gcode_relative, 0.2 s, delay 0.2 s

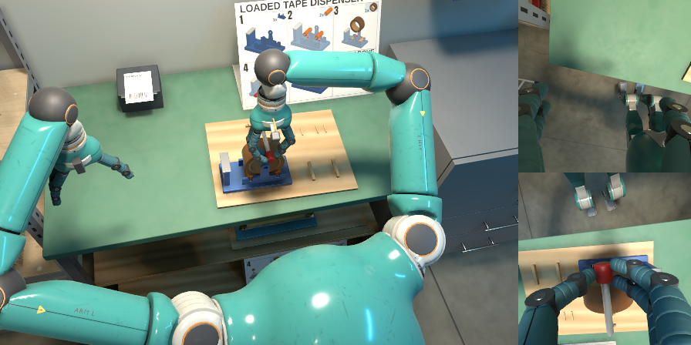R 407 -53 182, -18 4 -98, 24 97 -1, 15, tips 0 -18 145, 12 14 146, -12 15 147. L 437 335 229, 0 0 -100, 0 -100 0, 126, tips 0 75 145, 12 -74 147, -12 -74 147. Base. Camera -131 238 1038, 49 -24 -84, -38 -92 4

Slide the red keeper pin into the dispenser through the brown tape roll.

T1 G91 G1 X-21.1 Y4.1 Z-31.8 A0.0 B0.0 C0.0 S0.6
